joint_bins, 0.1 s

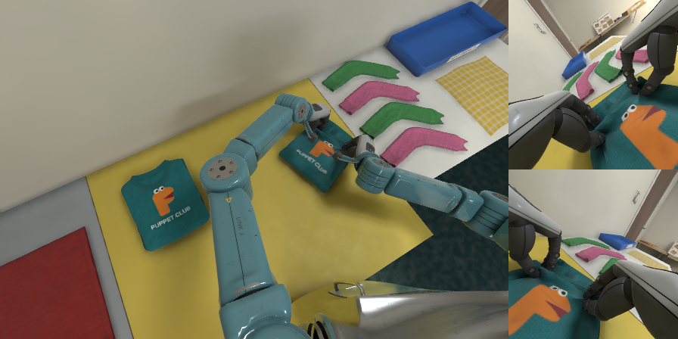R joints 52 15 -73 97 -3 -94 114, 537 -45 23, 32 21 -92, 76 -64 12, 6, tips 16 38 124, 22 53 126, 4 64 125. L joints 75 19 -82 58 90 -39 -19, 618 40 23, -4 -14 -99, -64 77 -8, 8, tips 16 -34 125, 25 -55 126, 4 -58 126. Torso joints 269. Base. Camera 189 265 722, 38 -1 -92, -3 -100 0

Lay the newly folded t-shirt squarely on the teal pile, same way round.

128 127 125 127 123 127 128 161 128 122 128 128 131 127 128 132 128 126 130 130 130 129 132 126 177 128 134 127 128 124 127 128 125 127 128 128 128 128
